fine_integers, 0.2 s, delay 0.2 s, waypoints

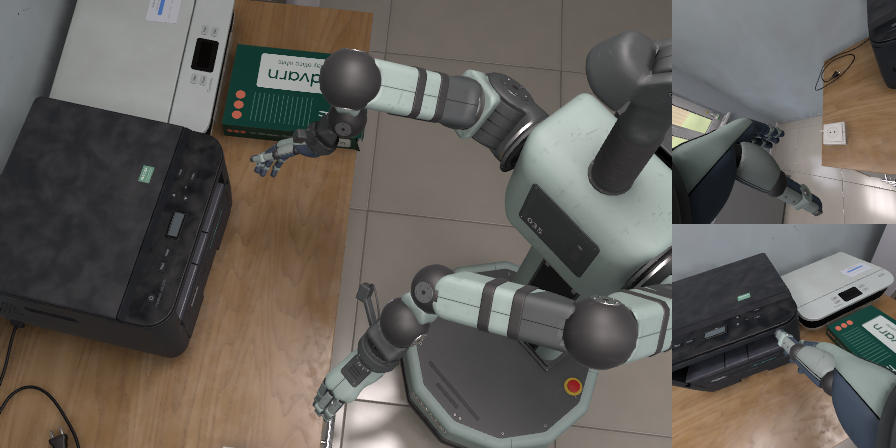R 378 -435 1028, 74 31 -60, 1 -89 -46, 10, tips 58 73 73, 24 93 100, 5 99 106, -15 92 101. L 539 -32 1151, 0 0 -100, -100 0 0, 81, tips 13 10 103, 18 -89 104, 3 -89 105, -11 -90 102. Camera 751 200 2501, -25 -31 -92, -79 62 1
37780,-43542,102819,-24620,2500,-10916,969,5788,7337,7291,2443,9265,9986,488,9868,10621,-1531,9231,10135,53852,-3227,115071,-22216,22203,42,8060,1260,1028,10332,1776,-8900,10427,337,-8949,10526,-1057,-9013,10209

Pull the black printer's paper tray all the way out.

40440,-42482,97817,-21857,8055,-12919,990,5812,7316,7310,2437,9271,9982,482,9867,10630,-1527,9256,10126,53793,-3162,115025,-22217,22204,24,8060,1260,1028,10332,1776,-8900,10427,337,-8949,10526,-1057,-9013,10209
